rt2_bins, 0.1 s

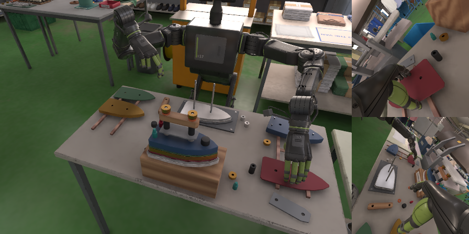R 486 -163 223, -3 2 -100, 41 91 1, 96, tips 15 -11 123, 24 105 124, 6 105 125, -10 40 66, -22 39 59. L 656 419 28, 4 14 -99, -100 1 -4, 79, tips 15 -1 126, 20 -93 125, 4 -97 125, -13 -96 122, -28 -94 107. Base. Camera 1245 217 667, -72 -26 -64, -34 94 0

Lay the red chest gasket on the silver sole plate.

0 128 128 128 128 128 128 0 128 128 128 128 128 128 128 128 128 128 128 128 128 128 128 128 128 128 128 128 128 51 128 130 127 129 127 128 128 128 128 128 128 128 128 128 128 128 128 128
